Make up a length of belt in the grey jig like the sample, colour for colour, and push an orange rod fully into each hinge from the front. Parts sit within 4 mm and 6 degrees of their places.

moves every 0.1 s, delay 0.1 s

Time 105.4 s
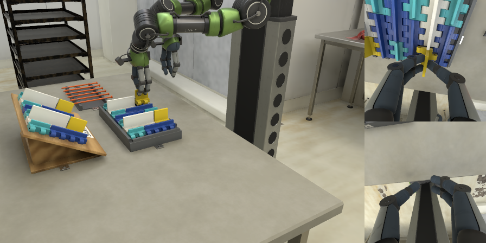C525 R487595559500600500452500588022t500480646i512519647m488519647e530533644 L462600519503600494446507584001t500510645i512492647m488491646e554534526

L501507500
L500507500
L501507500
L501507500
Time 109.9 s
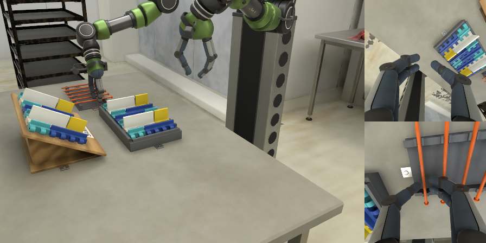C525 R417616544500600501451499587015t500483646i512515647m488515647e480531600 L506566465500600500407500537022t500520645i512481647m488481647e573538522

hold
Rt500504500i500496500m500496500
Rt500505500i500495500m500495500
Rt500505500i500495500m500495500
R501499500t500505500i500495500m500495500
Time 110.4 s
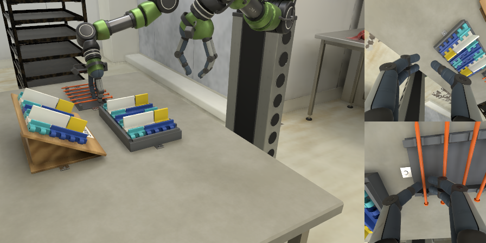C525 R417616544500600501451499587010t500486646i512513647m488513647e480531600 L506566465500600500407500537022t500520645i512481647m488481647e573538522

Rt500501500i500495500m500495500
Ri500495500m500495500
Rt500502499i500499499m500499499
Rt500509497i500496498m500496498
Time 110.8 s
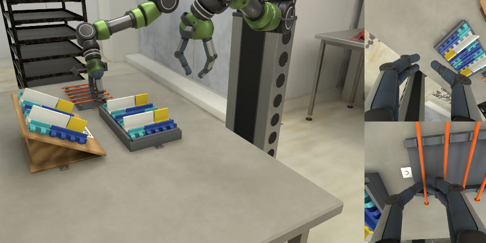C525 R417616544500600501451499587004t500488646i512508647m488508647e480531600 L506566465500600500407500537022t500520645i512481647m488481647e573538522

Rt500514494i500493496m500493496
Rt500516492i500489495m500489495
Rt500515493
Rm500489495
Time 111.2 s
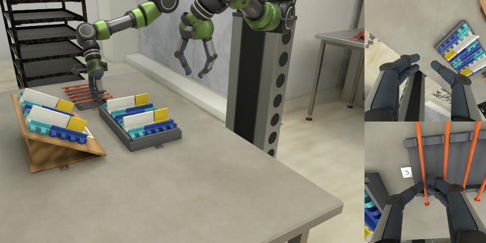C525 R417616544500600501451499587000t500490645i512508646m488508646e480531600 L506566465500600500407500537022t500520645i512481647m488481647e573538522

Ri500489495
hold
hold
R500499502
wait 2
R501485501
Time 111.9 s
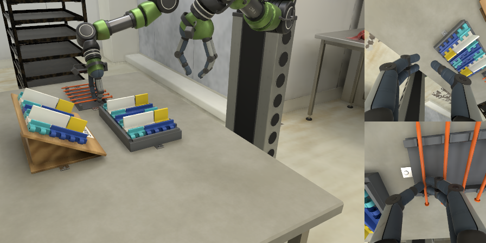C525 R417616544500600501451499587000t500490645i512508646m488508646e480531600 L506566465500600501407500537022t500520645i512481647m488481647e573538522

R506471501
R522457500
R543454499
R563462498
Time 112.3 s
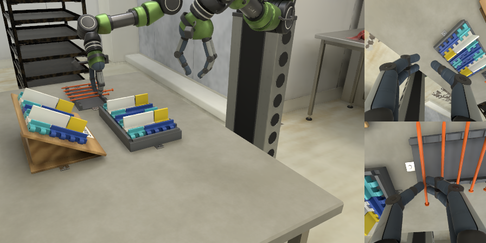C525 R420607544500600501451499587000t500490645i512508646m488508646e483533602 L506566465500600500407500537022t500520645i512481647m488481647e573538522

R577475497
R585488496
R588495496
R587499497499500500500
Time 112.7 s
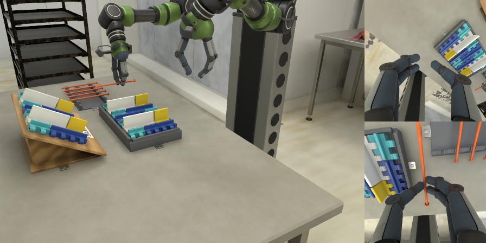C525 R445599543499600501451499587000t500490645i512508646m488508646e501538610 L506566465500600501407500537022t500520645i512481647m488481647e573538522

R587501497
R586506498
R582513498
R568524499
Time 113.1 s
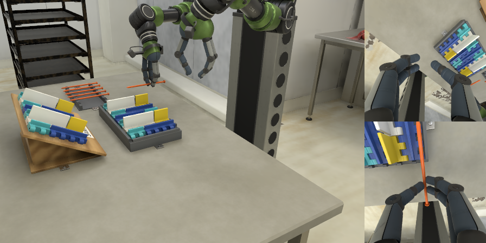C525 R473600541499600501451499587000t500490645i512508646m488508646e516538624 L506566465500600500407500537022t500520645i512481647m488481647e573538522

R550533499
R529532499
R514525500
R505514500
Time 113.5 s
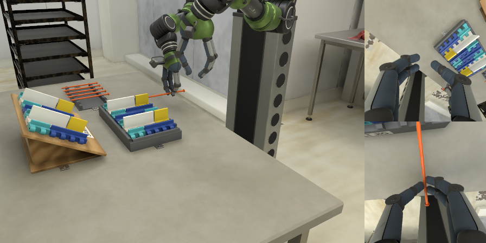C525 R489610541499600501451499587000t500490645i512508646m488508646e518537632 L506566465500600500407500537022t500520645i512481647m488481647e573538522

R502507500
R501503501
hold
hold
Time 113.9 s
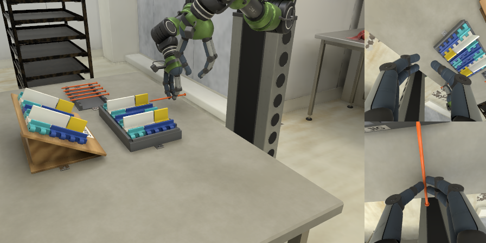C525 R490612540499600500451500587000t500490645i512508646m488508646e518537632 L506566465500600500407500537022t500520645i512481647m488481647e573538522

hold
hold
R498501499t500516492i500486493m500486493
R496502497t500517492m500485493
R494502497
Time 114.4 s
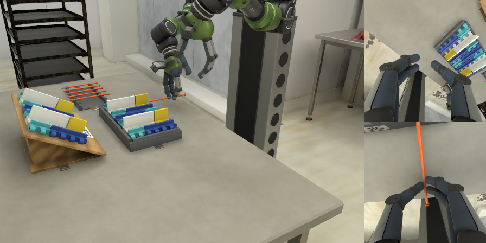C525 R489613540500600500451500587000t500491645i512508646m488508646e518537631 L506566465500600500407500537022t500520645i512481647m488481647e573538522

R494501497i500486493
R493500497
R493499496
R491499496
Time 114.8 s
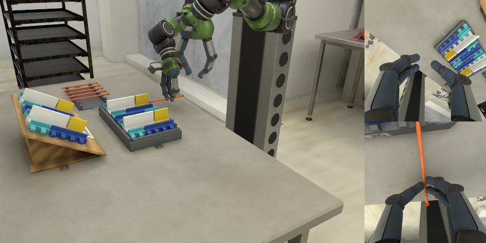C525 R487613539500600500451500587000t500491645i512508646m488508646e517538629 L506566465500600500407500537022t500520645i512481647m488481647e573538522

R490498495
R487499493
R484498490
R480498488
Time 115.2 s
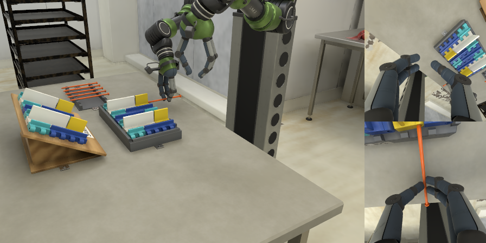C525 R484613538500600501451500587000t500491645i512508646m488508646e516538627 L506566465500600500407500537022t500520645i512481647m488481647e573538522

R478498487
R478499487
R478498487
R481498489
